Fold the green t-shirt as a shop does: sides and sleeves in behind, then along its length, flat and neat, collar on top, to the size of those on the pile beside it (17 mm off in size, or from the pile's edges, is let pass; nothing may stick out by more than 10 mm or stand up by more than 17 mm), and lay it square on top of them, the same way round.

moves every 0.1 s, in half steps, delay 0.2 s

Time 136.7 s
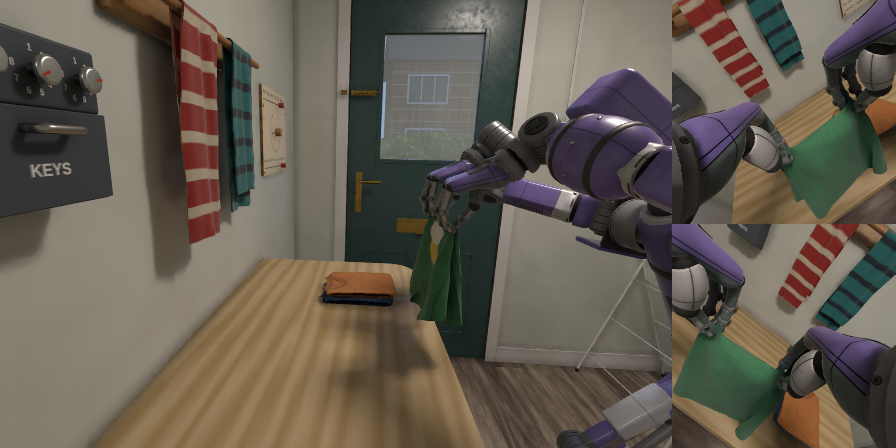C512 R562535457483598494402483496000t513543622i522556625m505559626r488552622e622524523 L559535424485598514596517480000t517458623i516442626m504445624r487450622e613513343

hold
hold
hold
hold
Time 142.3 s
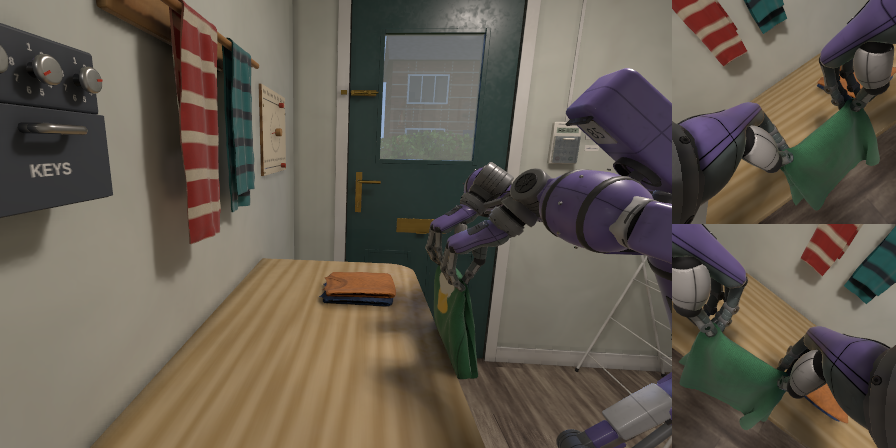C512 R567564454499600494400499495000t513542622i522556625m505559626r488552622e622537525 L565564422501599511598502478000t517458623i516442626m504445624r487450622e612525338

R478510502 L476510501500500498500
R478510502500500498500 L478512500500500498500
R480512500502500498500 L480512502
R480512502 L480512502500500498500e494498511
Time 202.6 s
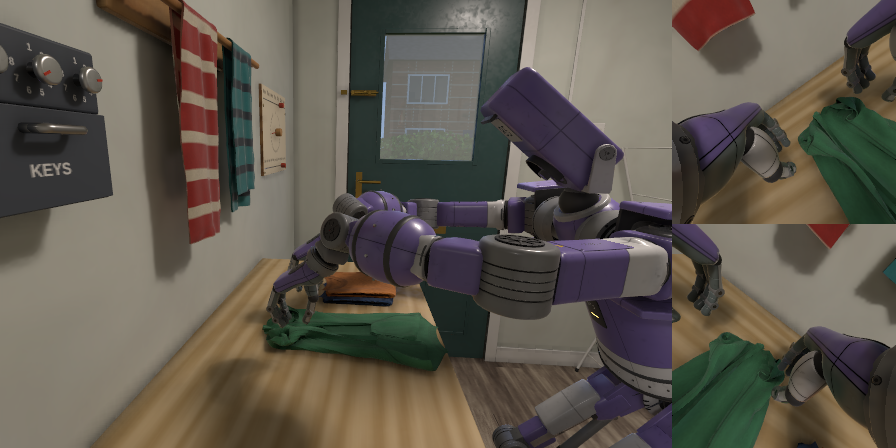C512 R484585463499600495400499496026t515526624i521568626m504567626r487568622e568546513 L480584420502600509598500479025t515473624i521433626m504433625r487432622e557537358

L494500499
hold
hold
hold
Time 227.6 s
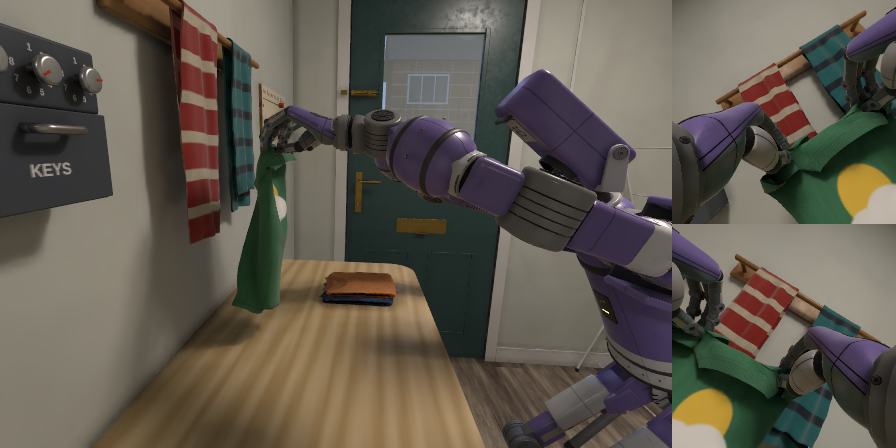C512 R471499467419559493441419499000t517545622i521561626m503559625r487554621e576524513 L468499430422559521558581490000t516456622i519441626m505442625r487448622e570516367

R502522498 L502520500
R502526500502500498500 L502526500499500496500
R502530500501500496500 L502530500499500496500
R504534499 L506534501499500496500
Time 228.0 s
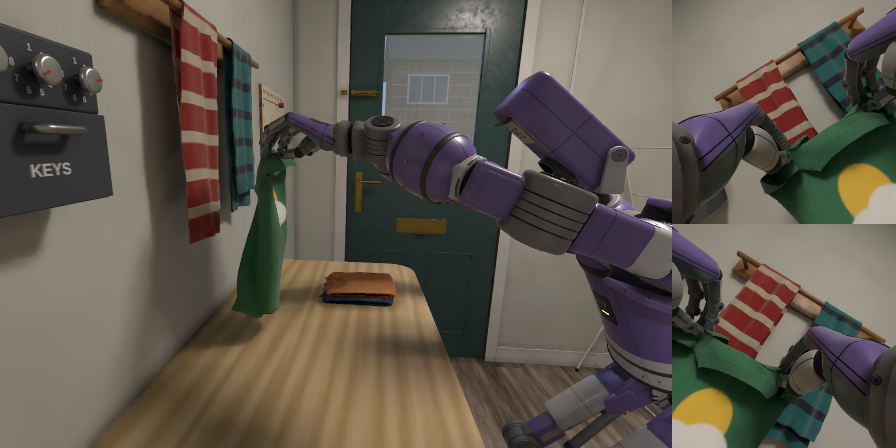C512 R471502467420560493440420499000t517545622i521561626m503559625r487554621e577526514 L468502430422559520559580490000t516456622i519441626m505442625r487448622e570518366

R508536500499500494500 L508538499499500494500t503477489
R516538499500500492500 L516538499499500492500e503508483
R524540497500500492500 L524542499499500492500e508504476
R534544498500500490500 L534544498498500490500e509508472
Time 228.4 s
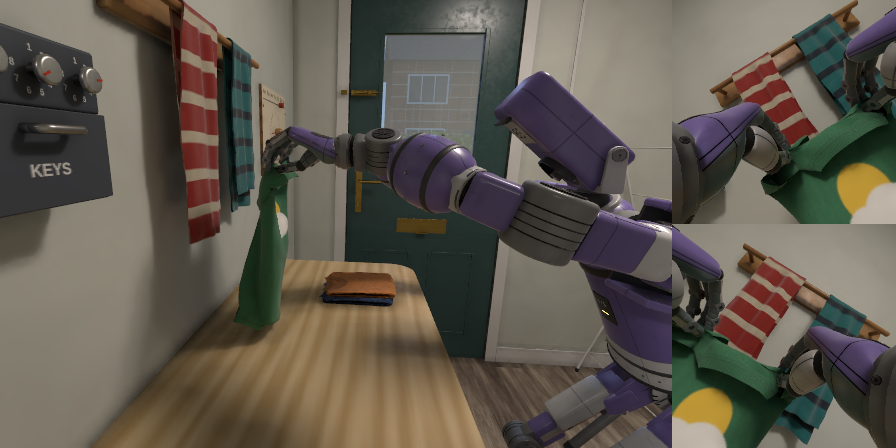C512 R472509467422562493438422499000t517545622i521561626m503559625r487554621e577529516 L469509430424562520561578490000t516456622i519441626m505442625r487448622e569521364

R542550498500500488500 L542548496498500488500i500520492e510510470
R550548497501500485500 L550548497497500486500e512510467
R554552496501500484500 L555550498497500484500i501520492
R556554495501500484500 L557554497497500484500
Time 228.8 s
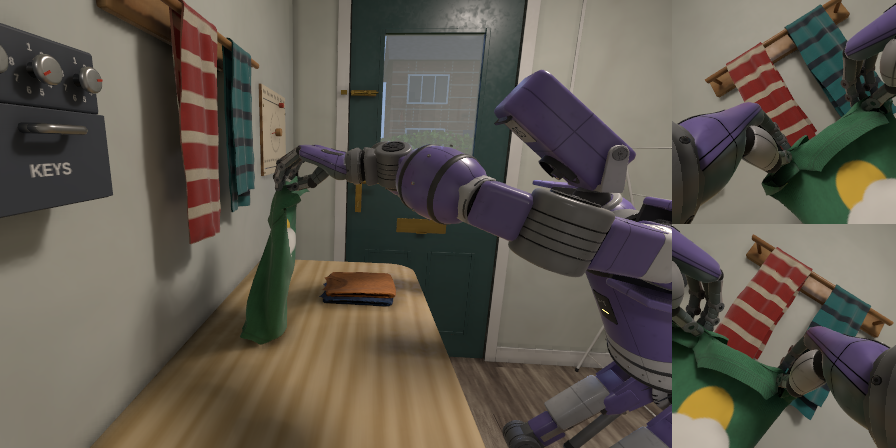C512 R479519467426567493433426499000t517545622i521561626m503559625r487554621e579533522 L476519430428567519566574489000t516456622i519441626m505442625r487448622e571522358

R554558496501500484500r500499500e518514529 L554558496497500484500m500508496r500501500
R558562495501498482500e517512527 L556562495497500482500
R560562497501500482500e517512525 L560562497496500480500
R562566496500500480500 L563566498496502480500
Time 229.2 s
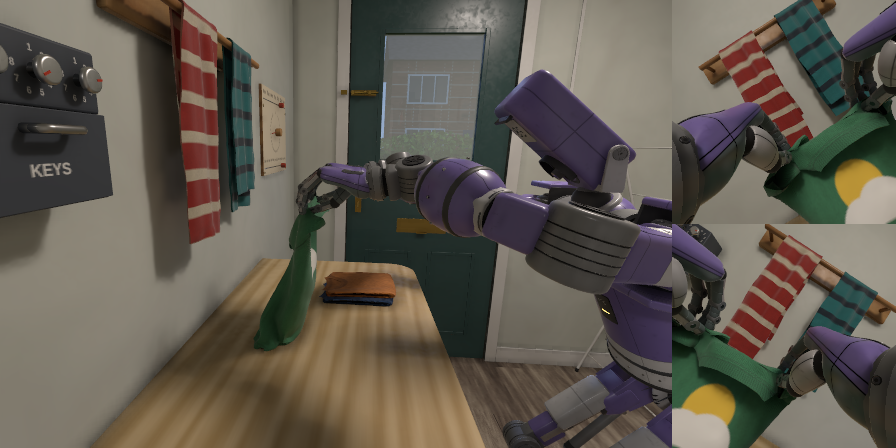C512 R491531466434575494425434499000t517545622i521561626m503559625r487554621e582536528 L488530429436575518574566487000t516457623i519441626m504443625r487448622e574525352

R560564495500500480500 L562564496496500480500
R562564494500500480500 L562566494496500478500e511504484
R566568496500500478500 L566568496496500476500
R568566495500500478500 L568566495496500478500i501520492
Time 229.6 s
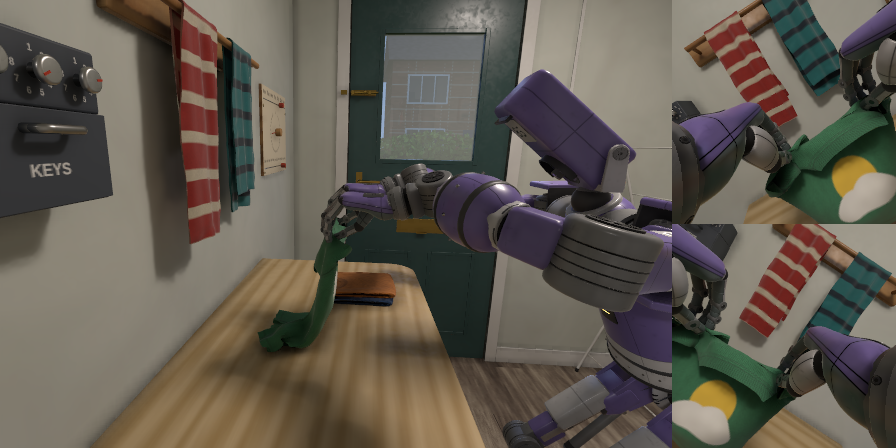C512 R504544465445583493417444498000t516545622i521561626m503559625r487553621e586540533 L502544428446583516582556486000t516457623i519441626m504443625r487449622e576528347

R566566496502500477500e513512516 L567566497496500478500
R566568496502500477500e513510516 L566568496496500478500
R564564496500500480500 L564564496496500478500
R564562494500500480500 L562564496496500478500t502476488
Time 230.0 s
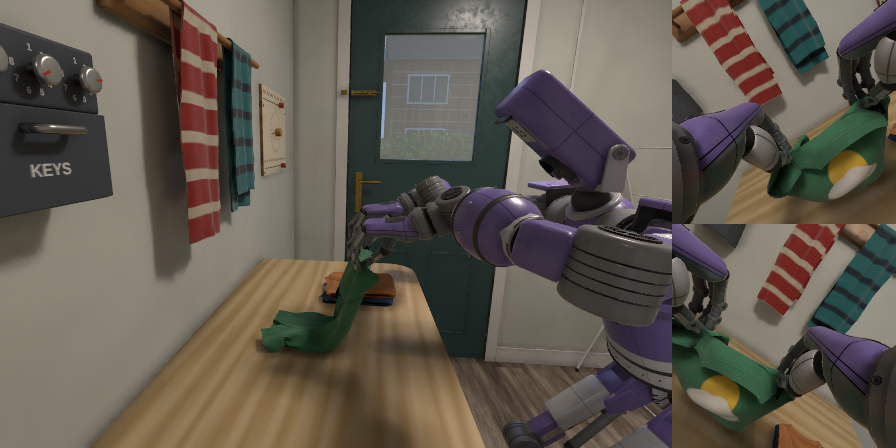C512 R519559464458591494409458498000t516545622i521561626m503559625r487553621e589543536 L516559427460591514589542485000t516457623i520442626m504443625r487449622e578531343

R564562494502500477500 L562562496496500480500e504512491
R562562496502500479500t502522489 L562562496496500480500e503510495
R560560497500500480500 L562558496496500480500
R556556495501500482500 L558556497496500480500
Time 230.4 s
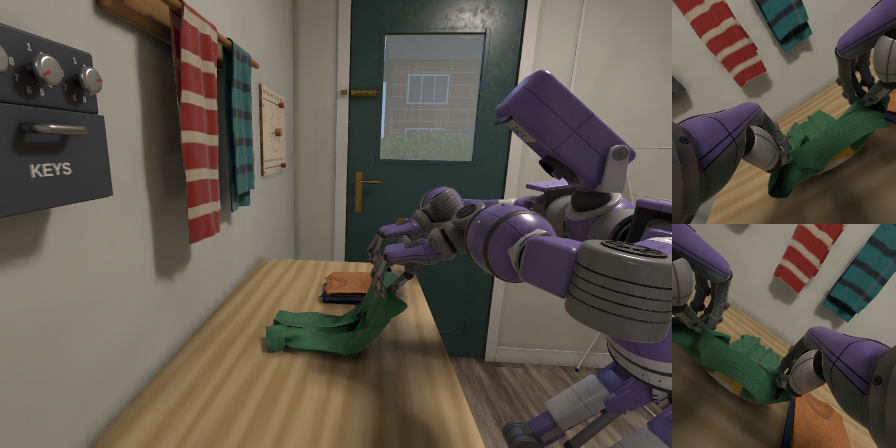C512 R533572463472596494404472498000t516544622i521561626m503559625r487553621e591547538 L530573426473596511595528484000t516457623i520442626m504443625r487449622e579534341

R556556495501500482500 L557556497497500482500
R550550495501498484500 L551550499497500484500
R544546498501500485500e505514503 L544546498497500486500
R538540499499500486500 L540542498497500486500
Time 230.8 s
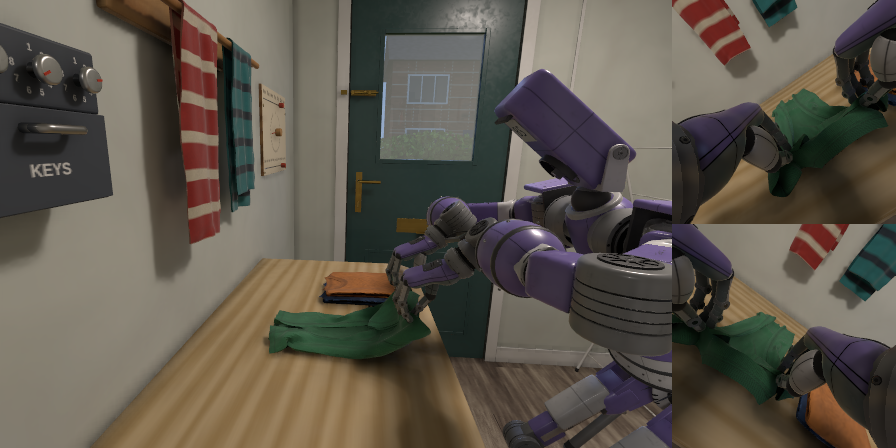C512 R546585462485599494401485498000t516544622i521560626m503559625r487553621e593552539 L544585425486599509597515483000t516457623i520442626m504443625r487449622e579538341

R538538497500500488500 L536538497498500488500e500512498
R532530498500500490500 L530530498498500490500e498506502
R528528497500500490500 L528528499498500490500
R520526498500500492500 L522526498499500492500
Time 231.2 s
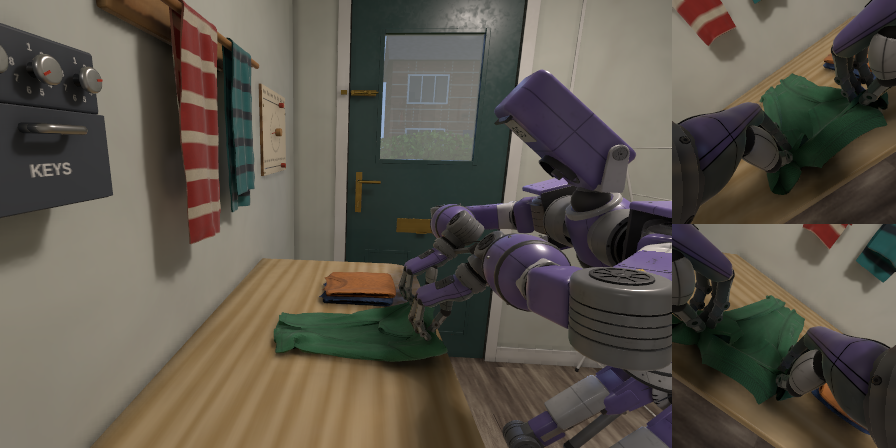C512 R555594461494600494400494498000t516544622i521560626m503559625r487553621e594555539 L553594425496600508598506483000t516457623i520442626m504443625r487449622e579542341

R514524499 L514524499
R508522500 L508524499500500498500
R504522499 L504522499
R502518500 L502516500
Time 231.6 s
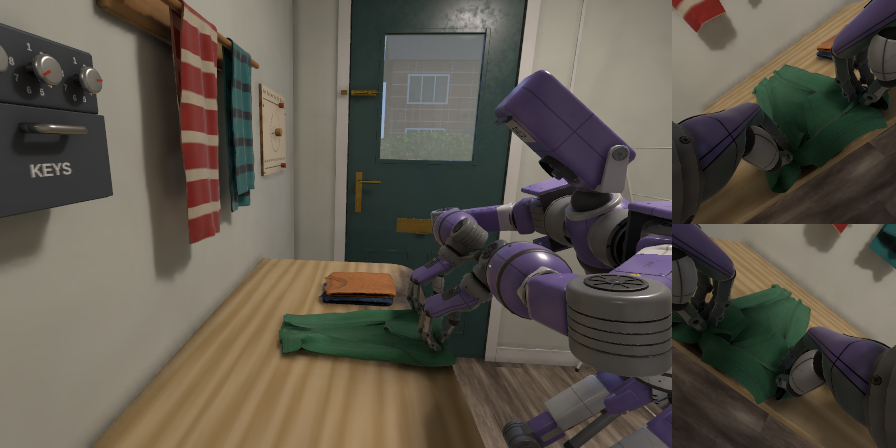C512 R560599461500600495400500498000t516544622i521560626m503559625r487553621e595558539 L558599424501600507599501483000t516457623i520442626m504443625r487449622e579544341

R502514500 L502514500
R500510500 L500510500
R500506500 L500506500
R500504500
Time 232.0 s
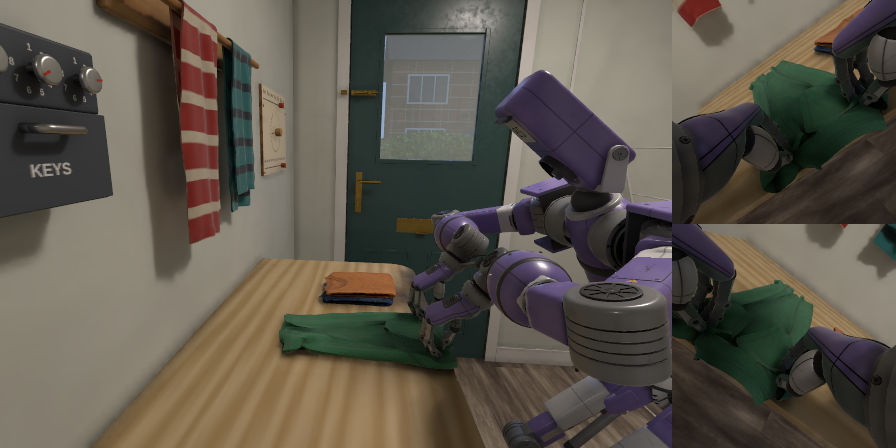C512 R561603461500600495400500498000t516544622i521560626m503559625r487553621e596561539 L558603424501600507599500483000t516457623i520442626m504443625r487449622e579547341

L500502500
hold
hold
Rt502522489
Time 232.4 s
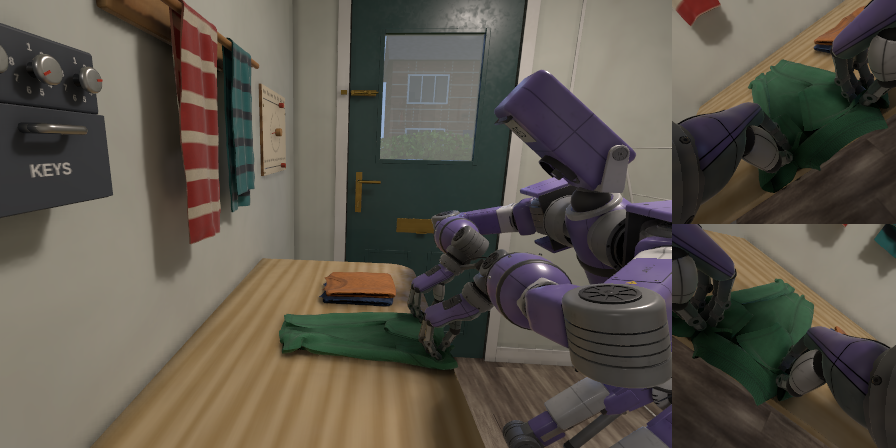C512 R561604461500600495400499498000t516544622i521560626m503559625r487553621e596561539 L558604424501600507599500483000t516457623i520442626m504443624r487449622e579547341

R502500500500500498500t501515493i500485494m501495498r500502500 L502500500500500498500t501483492i500515494m500505498r500498500
R504500499t500500499i500494498m501499500r500506500 L504502499t500499499i501504498m500499500r500493500
R506500501501500496500t499491502i500499499m500501501r500507500 L506502499499500496500t499507501i501500499m500498500r500492500
R506502501501500496500t498485502i499505499m500506500r500509500 L508502499t498513501i500492499m500492500r500490500
R506502499499500496500t498489502i500503500m500503500r500503500 L508500500499500496500t498509501i500496500m500497500r500496500
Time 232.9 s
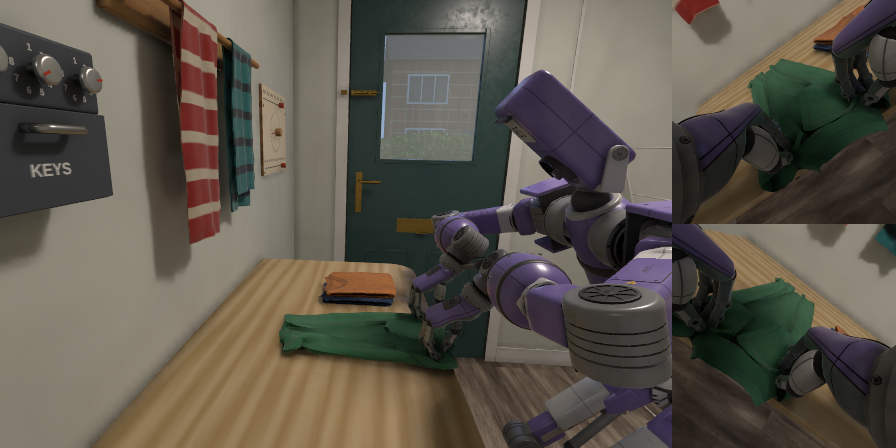C512 R561604461501600494400501498002t517542622i521559626m504559625r487557621e596561539 L559604424502600506599499483002t516459623i521443625m504442625r487445622e579547341

R508502499499500496500t499489501i500507500m500507500r500507500 L508500500499500496500t499510501i500493501m500493501r500493500
R508500499501500496500t500497500i500503500m500503500r500503500 L506500501499500496500t500504501i500497501m500497501r500496500
Rt500495500i500506500m500507500r500507500 Lt500506500i500493500m500493500r500492500
R502500500500500498500m500506501 L502500500502500498500i500495500m500494500r500495500
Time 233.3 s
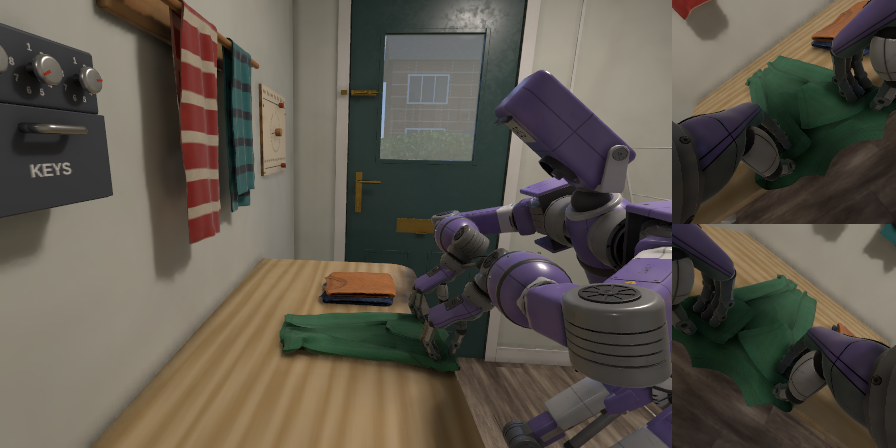C512 R563604461504600495400504498022t515528625i521565625m504565625r487565621e596561539 L561604424505600506599496483020t514471624i521436626m504435625r487436622e579547341

R502496500 L502496500m500494500
R502492500m500503500 L500492500
R500482500m500502500e496484501 L500482500e496482503
R498474500m500499500 L500474500m500501500
